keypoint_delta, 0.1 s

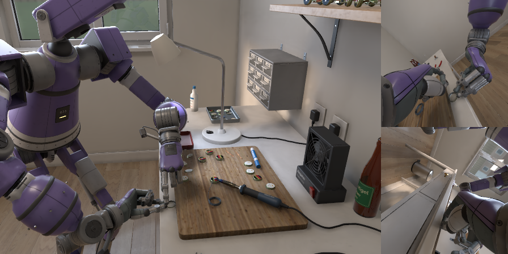R -88 549 707, 97 12 22, -22 0 98, 0, tips 14 40 124, 16 55 125, 7 45 65, -10 42 58. L -62 514 723, 8 98 -19, -10 20 98, 0, tips 33 -78 95, 29 -109 121, 6 -40 64, -10 -38 59. Camera 1316, 0 40 92, 100 1 0

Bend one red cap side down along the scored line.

R502501501502500495500500503t501506498i501495498m500500500r500500499 L510510518485501500485502500t500500500i500500500m500500500r500500501
